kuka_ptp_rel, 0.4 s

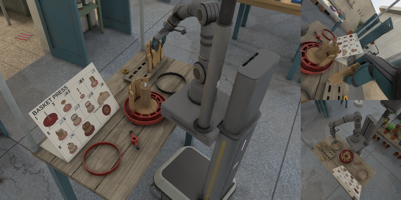R joints 20 4 -7 118 48 73 -123, 391 -25 284, 10 12 -99, 28 95 15, 10, tips 13 26 104, 18 48 105, 4 48 105. Torso joints 589. Base. Camera -434 886 1108, 49 -51 -70, -72 -69 0

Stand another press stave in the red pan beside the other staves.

PTP_REL {A1 -3.76, A2 -0.11, A3 3.89, A4 7.73, A5 -1.49, A6 2.18, A7 -13.18}
GRIP(0.0)
